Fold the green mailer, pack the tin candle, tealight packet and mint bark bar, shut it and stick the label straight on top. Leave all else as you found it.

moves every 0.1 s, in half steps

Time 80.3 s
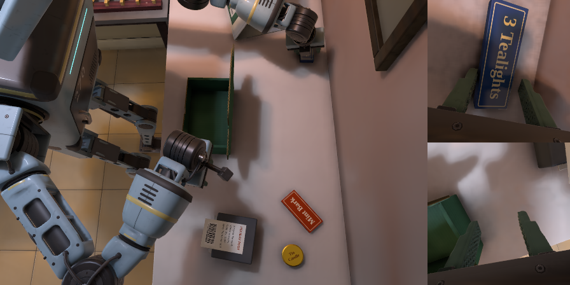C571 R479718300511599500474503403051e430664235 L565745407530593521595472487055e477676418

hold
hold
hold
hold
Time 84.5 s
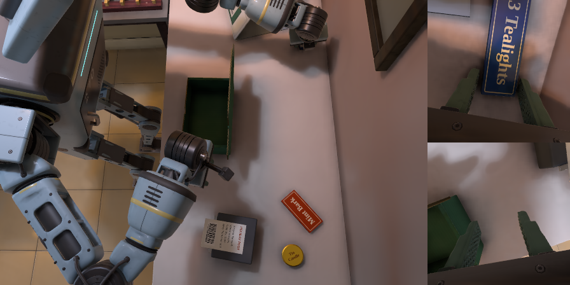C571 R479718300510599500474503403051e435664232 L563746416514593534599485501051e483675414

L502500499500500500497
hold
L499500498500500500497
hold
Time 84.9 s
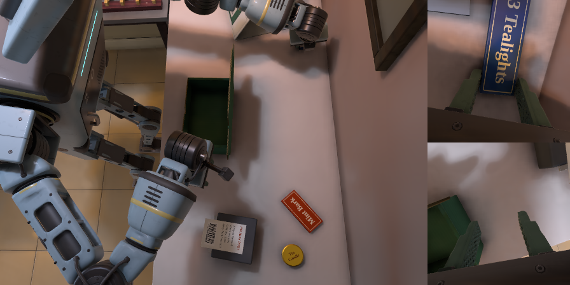C571 R479718300510599500474503403051e435664232 L563746415514593534599485500046e483675413

L501500502500500500497
hold
hold
L500500500500500500496
L500500500500500500509
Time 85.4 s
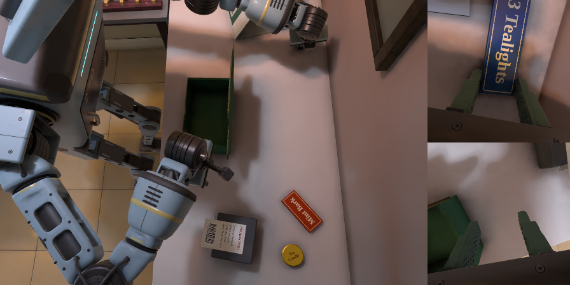C571 R479718300510599500474503403051e435664232 L563746416514593534599485500045e483675413

hold
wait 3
L494500480499510498500
L488498461499518498500
L480498454500522500500
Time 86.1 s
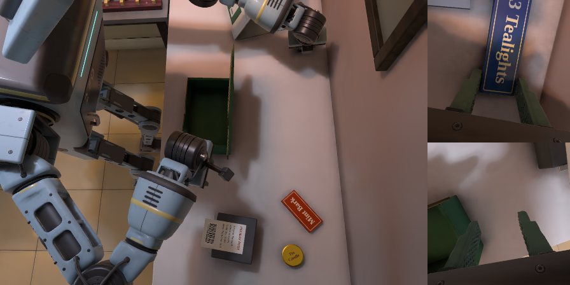C571 R480718300510599500474503403051e435664232 L562746411517593533599484494045e483676421

L480498450500524500500
L480498450500524500500
L480498450500524500500e500498513
L479500452500524500500e500496509
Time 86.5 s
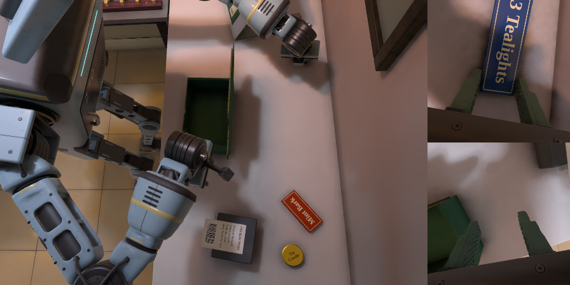C571 R479718300510599500474503403051e434664232 L557746400523593530596484476045e483677426

L479500452500524500500e501500506
L478500451500524500500e500502504
L476498451500524500500
L476496451498524501500
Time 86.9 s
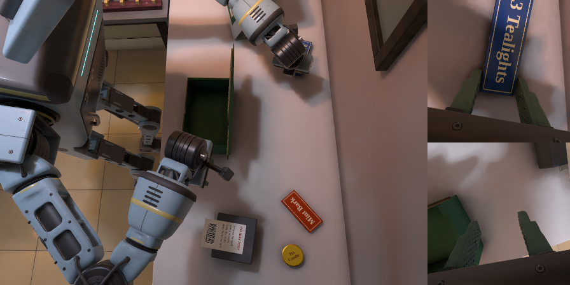C571 R480718300510599500474503403051e435664232 L552746389528593525589484458045e483677428

L476500451498524501500
L485500467500516500500
L493500488
hold
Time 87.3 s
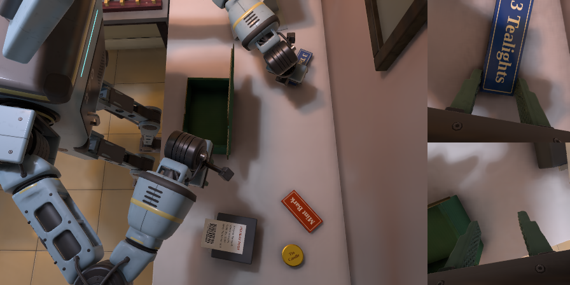C571 R479718300510599500474503403051e435664232 L548746382530593522584485448045e483678427

hold
hold
hold
L501500502
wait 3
L500498500500500500519
hold
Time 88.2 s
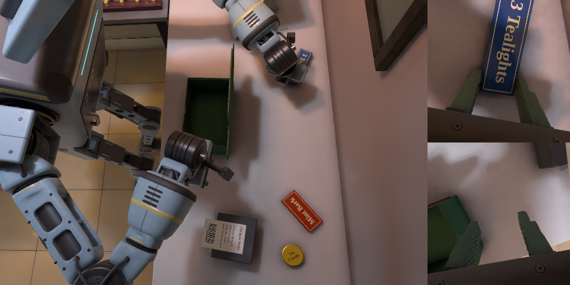C571 R479718300510599500474503403051e435664232 L548746383530593522584485448046e483678427

L500500500
hold
L503500505496500505500
L511500517490500515500
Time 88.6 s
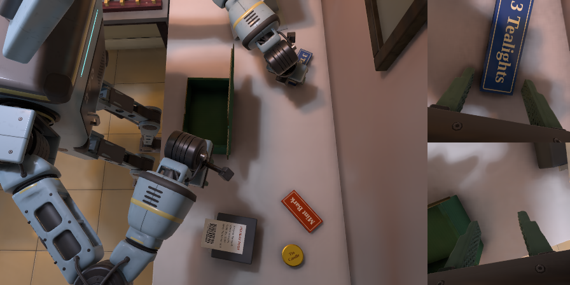C571 R479718300510599500474503403051e435664232 L548746383529593521584485448064e483678428

L518502529484500525500
L517506532481500528500
L515508528480500527496
L512508523484500520500
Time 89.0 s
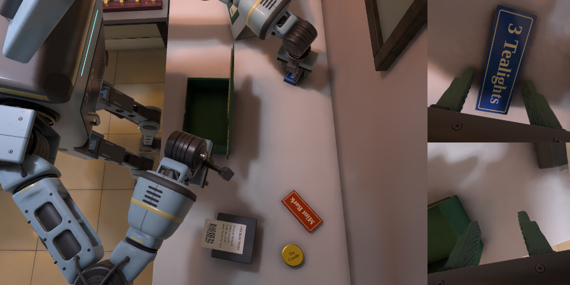C571 R480718300510599500474503403051e435664232 L553746390510599508586495450064e483677425

L512508518487500518500
L508508514488502516500
L502506508
L501502506499500503500
